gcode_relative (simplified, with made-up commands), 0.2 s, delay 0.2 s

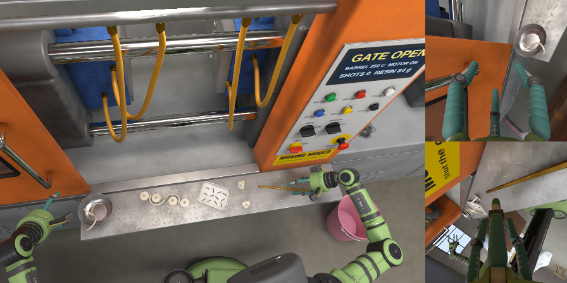R 483 -229 95, 5 68 -73, -7 -72 -69, 46. L 304 620 293, 68 0 -73, -52 -71 -48, 73. Camera 35 205 1332, 46 -7 -89, 2 -100 9

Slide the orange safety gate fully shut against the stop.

T2 G91 G1 X3.5 Y9.9 Z14.6 A2.4 B-5.2 C-5.6 S72.7
